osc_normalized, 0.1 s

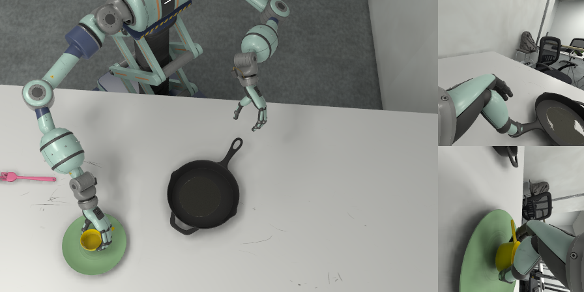R 548 -713 39, 17 -62 -77, 96 27 -1, 61, tips 14 6 124, 20 82 125, 4 83 125, -12 83 121. L 615 -63 193, 15 -61 -78, -97 -25 0, 62, tips 15 -8 124, 21 -85 126, 4 -85 126, -12 -86 122. Camera 1009 -766 1685, -24 34 -91, 69 72 9

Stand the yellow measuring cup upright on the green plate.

[0.000, 0.001, -0.010, 0.000, 0.000, 0.000, 0.04, 0.000, 0.000, 0.000, 0.002, 0.011, 0.000, 0.000, 0.000, 0.000, 0.000, 0.000, 0.000, 0.000, 0.000, 0.000, 0.000, 0.000, 0.000, -0.30, 0.000, 0.000, 0.000, 0.000, 0.000, 0.000, 0.000, 0.000, 0.000, 0.000, 0.000, 0.000]
